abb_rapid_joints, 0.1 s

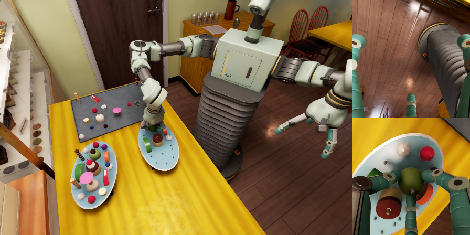R joints 97 37 -99 94 -127 119 44, 508 -245 110, -10 -19 -98, -88 47 0, 38, tips 0 -27 146, 23 13 146, -25 14 146. L joints 130 59 -101 112 -109 130 -62, 392 312 311, 0 0 -100, 35 -94 0, 142, tips 0 82 147, 71 -41 147, -71 -41 147. Torso joints 334. Base. Camera 925 107 766, -59 -32 -74, -51 86 4
T_ROB_R: MoveAbsJ [96.5,37.2,-99.4,93.7,-126.6,118.8,43.6], vmax, fine, tool0;
T_ROB_R: g_MoveTo 38.4;
T_ROB_R: Set_thumb [0.0,-26.6,146.5];
T_ROB_R: Set_index [23.1,13.3,146.4];
T_ROB_R: Set_middle [-24.6,13.9,146.2];
T_ROB_L: MoveAbsJ [129.9,58.7,-101.5,111.7,-109.2,129.7,-61.9], vmax, fine, tool0;
T_ROB_L: g_MoveTo 142.1;
T_ROB_L: Set_thumb [0.0,82.0,146.6];
T_ROB_L: Set_index [71.1,-41.0,146.5];
T_ROB_L: Set_middle [-71.1,-41.0,146.5];
Set_torso [333.6];
Set_base [0.0,0.0,0.0];

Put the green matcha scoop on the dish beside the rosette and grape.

T_ROB_R: MoveAbsJ [95.3,38.7,-97.8,94.4,-126.1,117.0,44.0], vmax, fine, tool0;
T_ROB_R: g_MoveTo 23.7;
T_ROB_R: Set_thumb [0.0,-20.4,144.4];
T_ROB_R: Set_index [15.4,8.9,143.4];
T_ROB_R: Set_middle [-17.9,11.2,144.2];
Set_base [-0.1,0.1,0.0];
